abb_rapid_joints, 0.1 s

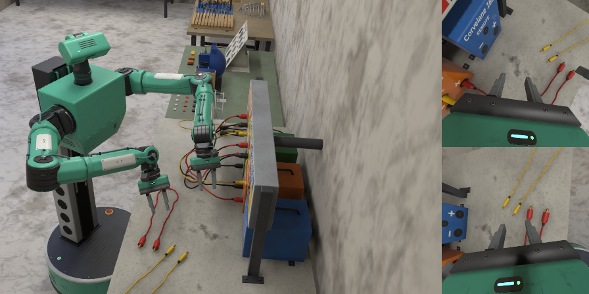R joints 108 46 -110 116 66 -84 127, 608 -256 158, 46 -28 -84, -77 -60 -22, 43. L joints 100 12 -98 77 91 -59 21, 715 -82 188, 34 -35 -87, -72 -70 0, 43. Torso joints 624. Base. Camera 1276 -1234 1287, -34 75 -58, 89 45 7
T_ROB_R: MoveAbsJ [107.8,45.9,-110.2,116.0,65.6,-84.4,127.4], vmax, fine, tool0;
T_ROB_R: g_MoveTo 43.2;
T_ROB_L: MoveAbsJ [100.1,11.9,-98.4,76.7,90.9,-58.6,20.9], vmax, fine, tool0;
T_ROB_L: g_MoveTo 43.3;
Set_torso [624.3];
Set_base [0.0,0.0,0.0];

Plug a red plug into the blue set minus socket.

T_ROB_R: MoveAbsJ [106.8,46.2,-111.5,115.8,68.0,-90.0,132.6], vmax, fine, tool0;
T_ROB_L: MoveAbsJ [96.9,7.6,-97.3,70.8,93.1,-57.5,10.8], vmax, fine, tool0;
Set_base [0.1,0.0,0.0];
